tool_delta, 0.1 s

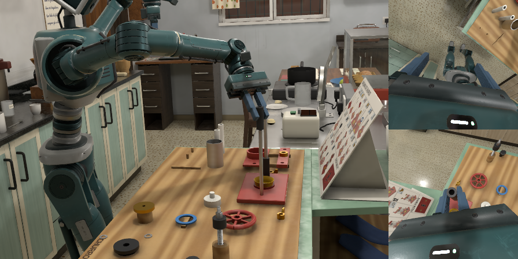R 155 308 1206, 26 72 -65, -93 0 -37, 18. L -156 148 1820, 0 100 0, 13 0 -99, 110. Base. Camera 1442, -2 27 96, 100 6 0

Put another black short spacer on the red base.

R481499520500500500490 L500500500
